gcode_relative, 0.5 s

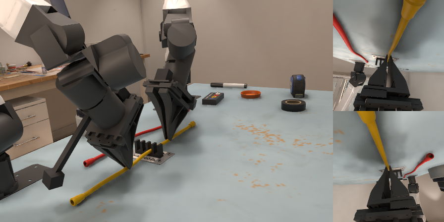R 221 -147 18, 0 63 -78, -100 -1 -2, 6. L 218 3 19, 3 -64 -77, 100 1 3, 5. Camera 578 -527 262, -54 79 -28, 83 55 -7

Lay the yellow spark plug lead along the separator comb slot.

T1 G91 G1 X0.6 Y0.3 Z-0.5 A0.0 B0.0 C0.0 S32.6
T2 G91 G1 X0.4 Y-0.6 Z-0.2 A-0.3 B-0.2 C0.0 S30.3
